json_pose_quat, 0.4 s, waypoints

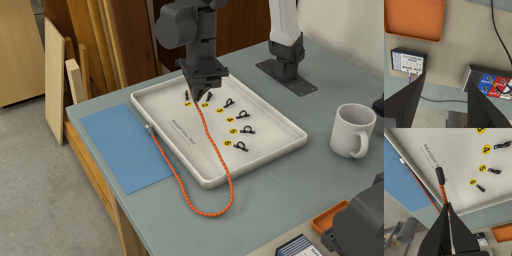R 417 -198 967, 11 15 -98, -96 29 -6, 4. L 398 293 965, 0 -2 -100, 0 100 -2, 75. Camera 782 423 1472, -38 -67 -63, -86 51 -3
{"right": {"position": [0.417, -0.198, 0.967], "rotation": [0.089, -0.596, 0.797, 0.029], "gripper": 0.004}, "left": {"position": [0.398, 0.293, 0.965], "rotation": [0.002, -0.001, 1.000, -0.011], "gripper": 0.075}}

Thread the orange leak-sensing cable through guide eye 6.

{"right": {"position": [0.394, -0.157, 0.951], "rotation": [0.086, -0.499, 0.861, 0.038], "gripper": 0.000}}
